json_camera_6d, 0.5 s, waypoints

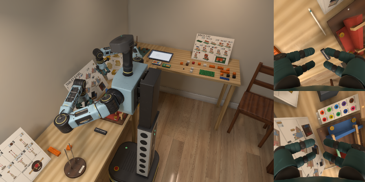R -286 -148 1717, 10 68 73, 76 42 -50, 17, tips 19 -17 109, 19 16 109, -19 16 109, -19 -16 109. L -386 121 1455, -2 76 64, 83 -35 44, 20, tips 19 18 109, 19 -18 109, -19 -18 109, -19 18 109. Base. Camera 1212, 1 -77 -64
{"right": {"position": [-0.286, -0.148, 1.717], "rotation": [0.642, -0.603, 0.474, 0.760, 0.419, -0.496], "gripper": 0.017, "thumb": [0.019, -0.017, 0.109], "index": [0.019, 0.016, 0.109], "middle": [-0.019, 0.016, 0.109], "ring": [-0.019, -0.016, 0.109]}, "left": {"position": [-0.386, 0.121, 1.455], "rotation": [-0.561, -0.542, 0.626, 0.828, -0.348, 0.440], "gripper": 0.020, "thumb": [0.019, 0.018, 0.109], "index": [0.019, -0.018, 0.109], "middle": [-0.019, -0.018, 0.109], "ring": [-0.019, 0.018, 0.109]}, "base": [0.000, 0.000, 0.000]}

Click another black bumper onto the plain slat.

{"right": {"position": [-0.286, -0.148, 1.717], "rotation": [0.642, -0.603, 0.473, 0.760, 0.420, -0.495], "gripper": 0.017, "thumb": [0.019, -0.016, 0.109], "index": [0.019, 0.017, 0.109], "middle": [-0.019, 0.016, 0.109], "ring": [-0.019, -0.016, 0.109]}, "left": {"position": [-0.443, 0.162, 1.356], "rotation": [-0.983, -0.127, 0.134, 0.184, -0.622, 0.761], "gripper": 0.020, "thumb": [0.019, 0.018, 0.109], "index": [0.019, -0.018, 0.109], "middle": [-0.019, -0.018, 0.109], "ring": [-0.019, 0.018, 0.109]}, "base": [0.000, 0.000, 0.000]}
